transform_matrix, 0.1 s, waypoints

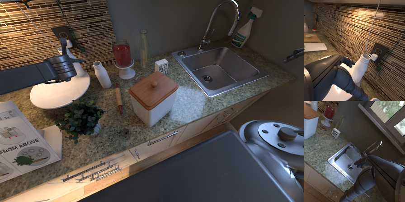R 215 -645 302, 0 0 -100, 100 0 0, 81, tips 13 -11 103, 20 89 104, 5 90 105, -9 34 56, -18 33 50. L 677 134 241, 73 -41 -55, -44 -89 7, 81, tips 12 7 104, 20 -86 105, 5 -86 105, -8 -34 55, -18 -33 50. Base. Head -23 55. Camera 118 -29 575, 52 -22 -82, -39 -92 0
right matrix: 0.000 1.000 -0.002 0.215 1.000 0.000 0.002 -0.645 0.002 -0.002 -1.000 0.302; gripper: 0.081; thumb: 0.013 -0.011 0.103; index: 0.020 0.089 0.104; middle: 0.005 0.090 0.105; ring: -0.009 0.034 0.056; little: -0.018 0.033 0.050
left matrix: 0.520 -0.445 0.730 0.677 -0.195 -0.893 -0.405 0.134 0.832 0.068 -0.551 0.241; gripper: 0.081; thumb: 0.012 0.007 0.104; index: 0.020 -0.086 0.105; middle: 0.005 -0.086 0.105; ring: -0.008 -0.034 0.055; little: -0.018 -0.033 0.050
base: 0.000 0.000 0.000
head: -0.396 0.968

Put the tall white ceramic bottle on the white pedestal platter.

right matrix: 0.000 1.000 -0.001 0.215 1.000 0.000 0.000 -0.645 0.000 -0.001 -1.000 0.302; thumb: 0.013 -0.010 0.103
left matrix: 0.503 -0.499 0.706 0.659 -0.273 -0.867 -0.418 0.097 0.820 0.017 -0.572 0.222; thumb: 0.012 0.007 0.105; index: 0.020 -0.086 0.106; ring: -0.009 -0.034 0.055; little: -0.018 -0.032 0.050
